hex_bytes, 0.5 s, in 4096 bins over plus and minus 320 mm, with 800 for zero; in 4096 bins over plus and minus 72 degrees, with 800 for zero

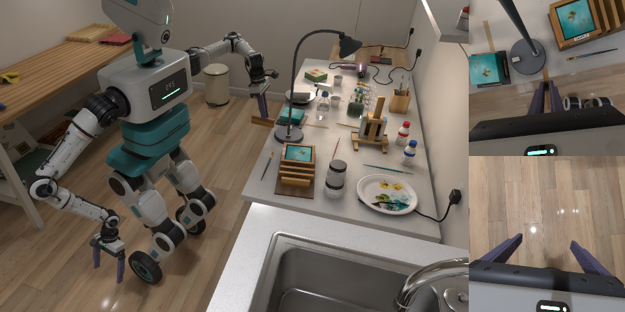R -560 1221 832, -18 94 -29, -85 0 52, 128. L 120 775 1333, 18 98 -11, -39 -3 -92, 12. Base. Camera 1651, -1 60 80, 100 2 0

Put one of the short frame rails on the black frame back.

8008008008008008000007C451B82B80580881BFF0800800800
